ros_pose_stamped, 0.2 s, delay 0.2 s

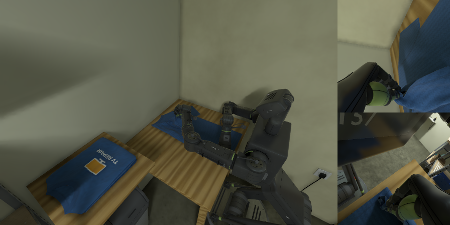R 206 3 864, 0 -4 -100, -35 94 -3, 0, tips 13 39 125, 22 46 124, 2 49 126, -13 47 122, -28 49 109. L 656 -112 913, 57 7 -82, -22 97 -6, 0, tips 13 -42 125, 22 -52 126, 2 -50 126, -13 -48 122, -28 -49 110. Base. Camera 107 793 1745, 46 -65 -60, -83 -56 -2
right_pose: {position: {x: 0.2060, y: 0.0032, z: 0.8645}, orientation: {x: 0.179, y: -0.984, z: 0.018, w: 0.002}}
right_gripper: {position: 0.0000}
right_thumb: {thumb_x: 0.0128, thumb_y: 0.0390, thumb_z: 0.1250}
right_index: {index_x: 0.0220, index_y: 0.0460, index_z: 0.1242}
right_middle: {middle_x: 0.0018, middle_y: 0.0486, middle_z: 0.1261}
right_ring: {ring_x: -0.0127, ring_y: 0.0468, ring_z: 0.1217}
right_little: {little_x: -0.0280, little_y: 0.0492, little_z: 0.1093}
left_pose: {position: {x: 0.6556, y: -0.1115, z: 0.9133}, orientation: {x: -0.113, y: 0.948, z: 0.003, w: 0.299}}
left_gripper: {position: 0.0000}
left_thumb: {thumb_x: 0.0132, thumb_y: -0.0419, thumb_z: 0.1250}
left_index: {index_x: 0.0217, index_y: -0.0515, index_z: 0.1260}
left_middle: {middle_x: 0.0020, middle_y: -0.0504, middle_z: 0.1260}
left_ring: {ring_x: -0.0127, ring_y: -0.0475, ring_z: 0.1220}
left_little: {little_x: -0.0280, little_y: -0.0493, little_z: 0.1096}
base: {forward: 0.0000, left: 0.0000, turn_left: 0.000}

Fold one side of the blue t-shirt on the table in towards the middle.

right_pose: {position: {x: 0.2026, y: 0.0293, z: 0.8774}, orientation: {x: 0.185, y: -0.983, z: 0.012, w: -0.001}}
right_gripper: {position: 0.0006}
right_thumb: {thumb_x: 0.0184, thumb_y: 0.0720, thumb_z: 0.1098}
right_index: {index_x: 0.0184, index_y: 0.0313, index_z: 0.1169}
right_middle: {middle_x: 0.0048, middle_y: 0.0384, middle_z: 0.1207}
right_ring: {ring_x: -0.0127, ring_y: 0.0466, ring_z: 0.1217}
right_little: {little_x: -0.0275, little_y: 0.0497, little_z: 0.1093}
left_pose: {position: {x: 0.6645, y: -0.0568, z: 0.9515}, orientation: {x: -0.123, y: 0.946, z: 0.013, w: 0.299}}
left_gripper: {position: 0.0001}
left_thumb: {thumb_x: 0.0188, thumb_y: -0.0739, thumb_z: 0.1098}
left_index: {index_x: 0.0192, index_y: -0.0336, index_z: 0.1181}
left_middle: {middle_x: 0.0046, middle_y: -0.0401, middle_z: 0.1204}
